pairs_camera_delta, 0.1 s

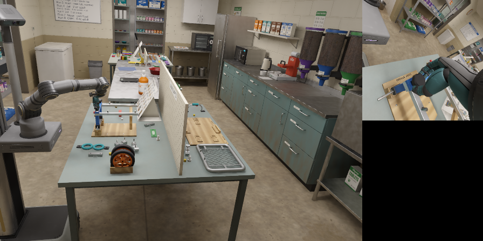R -556 -87 1714, -6 92 39, -59 -35 73, 29, tips 12 17 104, 18 59 105, 4 58 105. Base. Camera 831, 8 -92 -38

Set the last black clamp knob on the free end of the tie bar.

position x=+1 y=+0 z=+0 rotation rx=-1.0 ry=+8.0 rz=+4.0 grip=-15 thumb thumb_x=+2 thumb_y=+17 thumb_z=-3 index index_x=-1 index_y=-10 index_z=-2 middle middle_x=+0 middle_y=-5 middle_z=-1 | base forward=+0 left=+0 turn_left=+0.0
